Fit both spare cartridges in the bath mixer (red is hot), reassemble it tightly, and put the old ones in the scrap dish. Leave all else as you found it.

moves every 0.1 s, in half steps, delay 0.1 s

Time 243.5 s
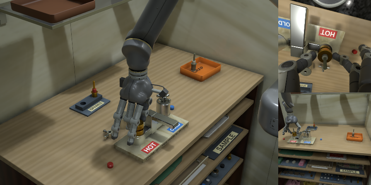C530 R501687525500600500443500418044t500465676i530604672m500532678r470600673e551534511

R500498500500604498500r500517488
R500498500500602500500i500511492r500511491
R502500500500602500500r500508494
R502500500500604500500i500505496
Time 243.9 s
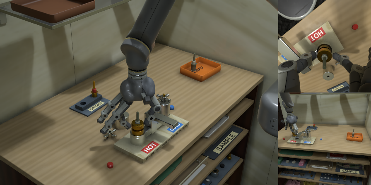C530 R501687525500600500401500483045t500464676i530621660m500533678r470621660e546533504

R500498500500604500500r500502498
R500498500500602500500
R500498500500602500500
R500500500500602500500
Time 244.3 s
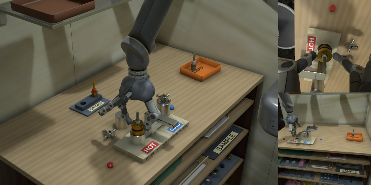C530 R501687525500600500419500559045t500464676i530625657m500533678r470624657e542532497

R500500500500602500500t500504500m500496500
R500498500500604500500m500495500
R500498500500596500500t500505500m500495500
R500500498500558500500t500503500m500495499r500500501
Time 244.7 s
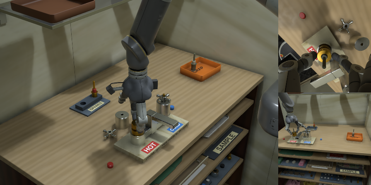C530 R501687525500600499493500600039t500467676i530625657m500530678r470624657e536533486

R500500500502520500500t500512497i500497503m500481494r500497503
Rt500520493i500493506m500467487r500493506
R502500500500498500500t500520493i500491508m500469487r500493506
Rt500518494i500492506m500472489r500492506
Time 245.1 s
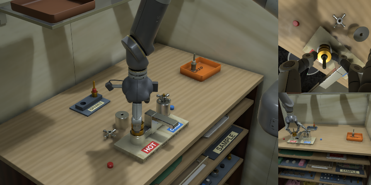C530 R501687525500600500503500600034t500470675i530620661m500527678r470620661e535534485

R502500500500492500500t500514496i500492506m500478493r500492506
R502500500500454500500t500512497i500493505m500481494r500492506
R502500500500416500500t500511497m500482494r500492505
R502500500500398498500m500483495r500492505
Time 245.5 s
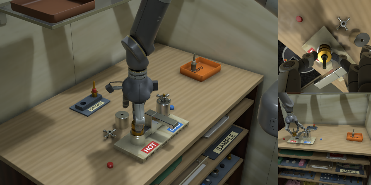C530 R501687525500600500479500598034t500470675i530607671m500527678r470611668e536533487

R502500500500396498500t500510497i500501499m500484495r500492505
R502500500500396500500t500509498m500485496r500492505
R502500500500396500500r500492504
R502500502500396500500m500486496r500495502
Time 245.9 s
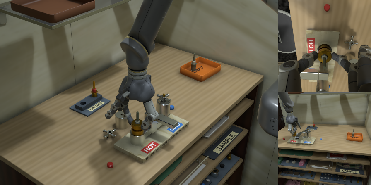C530 R501687525500600500416500554035t500470675i530603673m500528678r470601674e541532495

R502500502500396498500t500508498r500497501
R500500502500396498500m500487496r500497501
R500502502500396500500t500507498m500488496
R500500502498396500500m500488497
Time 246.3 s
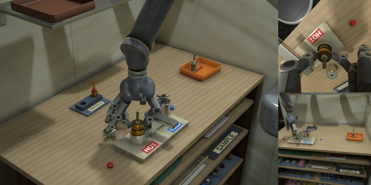C530 R501687525500600500406500467035t500469676i530603674m500528678r470596676e547532505

R500500500500396500500
R500500502500398500500t500508498m500486496
R500500500500398500500
R500502500500396500500
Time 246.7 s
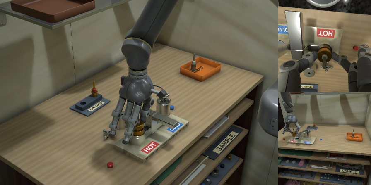C530 R501687525500600500449500414035t500469676i530603674m500528678r470595676e551533511

R500502500500396500500m500487496e516508526
R500500500500396500500
R498500500500404500500t500510497i500506496m500484495r500501500
R500498502500442500500t500517495i500507495m500474491r500503499
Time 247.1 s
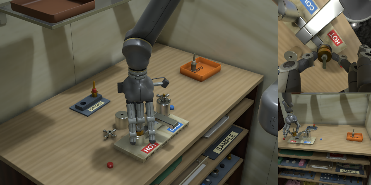C530 R501687525500600500525500403035t500469676i530603674m500528678r470595676e555535517

R500494500500482500500t500521493i500506496m500468487r500501499
R498492498r500499500
R500492500t500519494m500469488
R500496500500500500500t500518494i500504497m500471489r500499501
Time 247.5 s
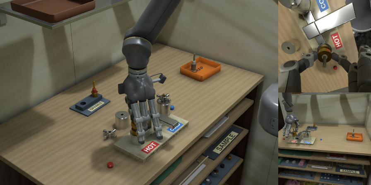C530 R501686525500600500541500409033t500470675i530604673m500527678r470596675e557535519

Rr500499501
Rt500517495m500472490
Rm500473490
R500496500t500516495i500505497r500499500
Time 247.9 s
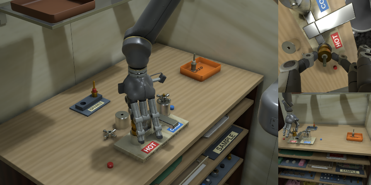C530 R501685525500600500541500409034t500470675i530602674m500527678r470595676e557535519

R500482500m500474490
R500464500
R502442500
R502428500500502500500
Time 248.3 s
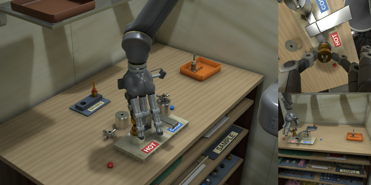C530 R501678525500600500541500409034t500470675i530607671m500527678r470594676e561530518

R496430499500514500500
R487448494500528500500
R467482484500542500500
R452516477500554498500
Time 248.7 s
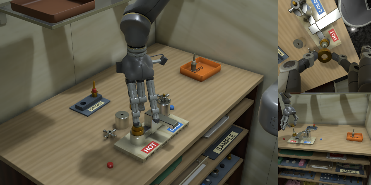C530 R499667524500600500527500404034t500470675i530607671m500527678r470594676e564523514

R448542473500566498500
R448554475500574500500
R452560479500578502500
R457560480500580502500
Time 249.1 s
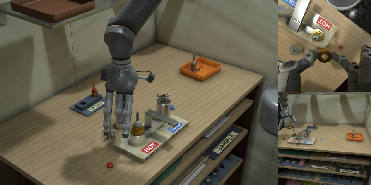C530 R487678518501600500468500405034t500470675i530607671m500527678r470594676e549533508

R459560480500580502500
R461562479500578502500
R461562481500576500500
R463560483500572500500
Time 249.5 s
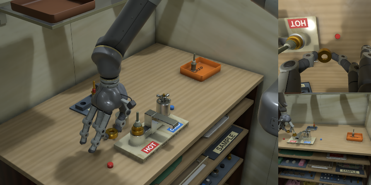C530 R479690514500600499425500434034t500470675i530607671m500527678r470594676e539541503

R465558483502564502500
R469552484502554502500
R476544487500542502500
R480534491500530502500
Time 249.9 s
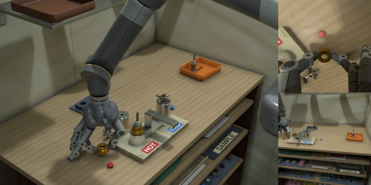C530 R472702510501600500403501475034t500470675i530607671m500527678r470594676e530553495

R487522494500518502500
R491512495500510500500t500512496m500480493
R496506499500504500500t500504499m500493498
Rt500499500m500501500
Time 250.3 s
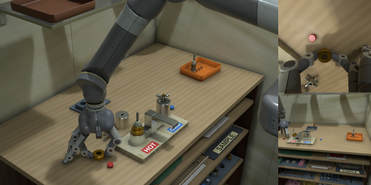C530 R469707508500600500401500488034t500470675i530607671m500527678r470594676e527559493

Rt500498500m500502500
Rt500497500m500503500
Rt500496500m500504500
Rt500494500i500508494m500506500r500514493
